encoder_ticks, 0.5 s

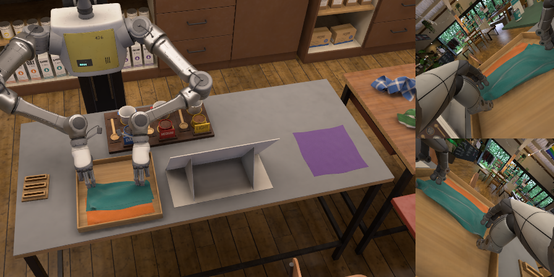R joints 93 45 -113 113 27 -61 117, 690 -73 866, 21 1 -98, 98 3 21, 38, tips 14 23 134, 25 78 136, 7 78 135, -11 43 71. L joints 60 47 -69 108 24 -69 77, 722 121 867, 21 -2 -98, -97 10 -21, 39, tips 14 -23 134, 26 -79 136, 7 -78 135, -11 -43 71. Torso joints 646. Base. Camera 1761 104 2231, -65 18 -74, 24 97 3
3108,2564,758,3330,2351,1356,3384,38,14,23,134,25,78,136,7,78,135,-11,43,71,2726,2580,1264,3275,2322,1266,2920,39,14,-23,134,26,-79,136,7,-78,135,-11,-43,71,646,0,0,2048

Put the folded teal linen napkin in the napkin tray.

3116,2570,762,3340,2361,1351,3379,39,14,23,134,25,78,136,7,78,135,-11,43,71,2730,2586,1268,3286,2331,1257,2919,39,14,-23,134,26,-78,136,7,-78,135,-11,-43,71,646,0,0,2048
